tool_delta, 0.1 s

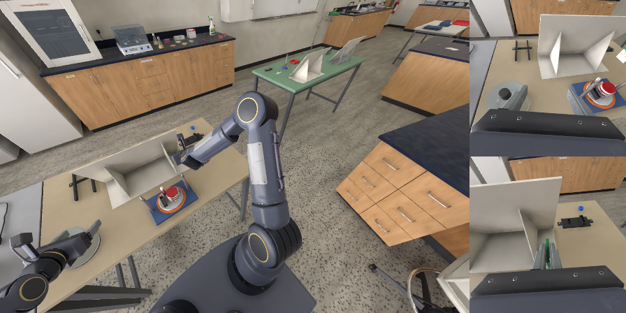R -272 579 536, -50 55 67, 80 0 61, 7. L -502 543 159, -32 57 76, 92 0 39, 81. Base. Head -37 49. Camera 743, 0 75 66, 100 0 0

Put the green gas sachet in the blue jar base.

R480452467501500499493 L500500500 B500500500 E500500
